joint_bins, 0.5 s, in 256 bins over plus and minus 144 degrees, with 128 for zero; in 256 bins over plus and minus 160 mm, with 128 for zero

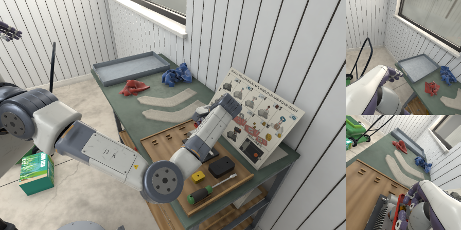R joints -13 63 32 80 95 -79 -60, 424 -595 154, 6 3 -100, 81 58 7, 7, tips 17 31 106, 18 63 108, 6 44 68, -10 42 61, -22 41 56. L joints 47 71 -15 121 80 -73 85, 518 273 437, 25 -72 -64, -91 -41 11, 96, tips 15 12 123, 21 -106 124, 4 -106 125, -13 -107 122, -28 -104 102. Torso joints 788. Camera -219 -630 739, 75 18 -63, 23 -97 0

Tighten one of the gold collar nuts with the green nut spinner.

128 130 131 129 129 125 131 18 128 128 128 128 128 128 128 127 132 128 127 130 129 127 131 128 128 128 128 128 128 128 255 128 128 128 128 128 128 128 128 128 128 128 128 128 128 128 128
